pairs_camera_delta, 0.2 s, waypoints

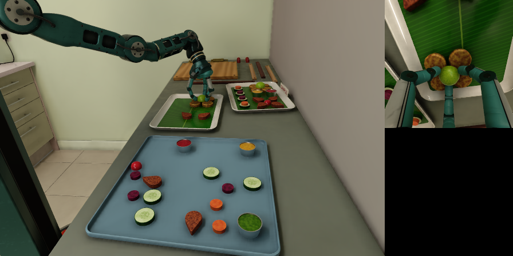R 44 -137 1115, 6 89 46, -65 -31 69, 41, tips 0 -28 153, 26 15 153, -25 14 153. Base. Camera 427, -6 -89 -46

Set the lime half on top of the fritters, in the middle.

position x=+0 y=+0 z=+0 grip=+5 thumb thumb_x=+0 thumb_y=-3 thumb_z=+0 index index_x=+3 index_y=+1 index_z=+0 middle middle_x=-2 middle_y=+1 middle_z=+0 | base forward=+0 left=+0 turn_left=+0.0
